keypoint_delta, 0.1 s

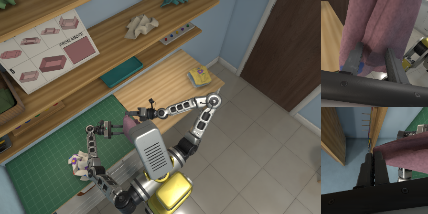R -219 1051 568, -98 14 10, 16 95 26, 4. L -298 1285 568, 97 21 11, 11 0 -99, 38. Base. Camera 2303, -2 86 50, 100 3 0

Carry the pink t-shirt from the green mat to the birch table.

R500500500499495499501504501 L502500500498500514501500488 B500500500
